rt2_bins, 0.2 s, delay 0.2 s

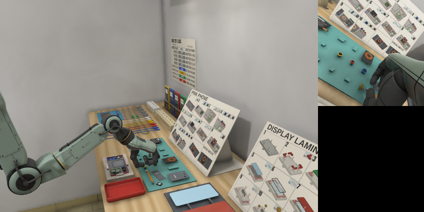R 523 269 25, 2 1 -100, 96 27 2, 3, tips 22 39 128, 24 71 130, 8 52 87, -14 49 78. Camera 619 -724 603, -3 96 -29, 100 1 -5

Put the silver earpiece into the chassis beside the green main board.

0 128 128 126 128 128 128 249 128 128 128 128 128 128 128 128 128 128 128 128
